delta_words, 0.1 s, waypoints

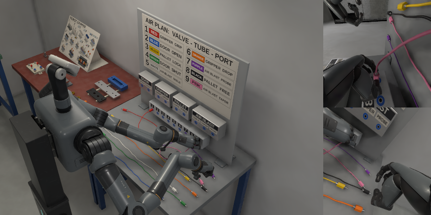R 197 1371 1141, -1 100 2, 83 0 55, 9, tips 18 28 107, 26 64 109, 6 44 75, -13 40 67. L 193 1398 1395, 64 54 55, -73 18 66, 0, tips 17 -34 105, 25 -56 108, 6 -45 63, -14 -43 57. Base. Camera 1485, 0 63 77, 100 0 0

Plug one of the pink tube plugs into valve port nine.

R right 1 down 1 away 1 tipaway 0 open 1t500500500i500500500m500500500r500500500 L right 2 down 1 away 5 tipaway 0 open 1t505482492i499516489m500500500r500500500 B500500500
